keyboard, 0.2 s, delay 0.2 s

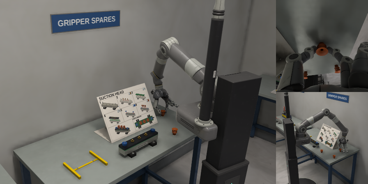R 215 910 1911, 19 97 -17, 83 -7 55, 29, tips 0 -27 176, 30 121 160, 0 25 179, -30 121 160. Base. Camera 1799, 1 37 93, 100 -3 0

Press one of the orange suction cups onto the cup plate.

> x16 thumb 0 4 -2 index 0 -8 6 middle 0 -4 -1 ring 0 -8 6
